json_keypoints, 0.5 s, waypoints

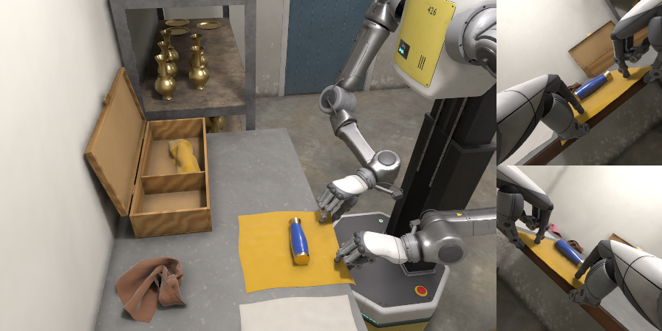R 410 262 11, 54 20 -82, 77 28 58, 16, tips 14 23 134, 17 64 136, 7 47 80, -11 44 71. L 410 405 11, 56 -12 -82, -80 16 -57, 14, tips 14 -24 134, 18 -62 136, 7 -47 80, -11 -43 71. Base. Camera 710 925 742, -9 -78 -61, -99 12 0
{"right": {"points": [345.4, 238.4, 109.2, 396.3, 257.2, 0.7, 424.1, 267.3, 21.5], "thumb": [14.0, 22.8, 134.2], "index": [16.9, 63.7, 136.2], "middle": [6.8, 46.6, 80.2], "ring": [-10.9, 43.7, 71.4]}, "left": {"points": [342.8, 419.4, 109.5, 396.8, 407.9, 1.6, 423.8, 402.5, 21.0], "thumb": [14.3, -24.5, 134.3], "index": [17.5, -61.7, 136.3], "middle": [6.7, -46.9, 80.1], "ring": [-10.6, -43.2, 71.2]}, "base": [0.0, 0.0, 0.000]}

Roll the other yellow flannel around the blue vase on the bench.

{"right": {"points": [341.1, 235.3, 105.9, 398.2, 256.3, 1.9, 413.6, 261.9, 13.4], "thumb": [15.7, 33.3, 134.2], "index": [18.6, 53.8, 135.2], "middle": [6.7, 46.7, 80.2], "ring": [-10.9, 43.8, 71.7]}, "left": {"points": [336.9, 421.8, 105.2, 396.3, 409.1, 1.3, 412.3, 405.9, 12.8], "thumb": [16.1, -35.5, 134.3], "index": [18.0, -52.5, 135.0], "middle": [6.6, -46.9, 79.4], "ring": [-10.6, -43.2, 71.3]}}
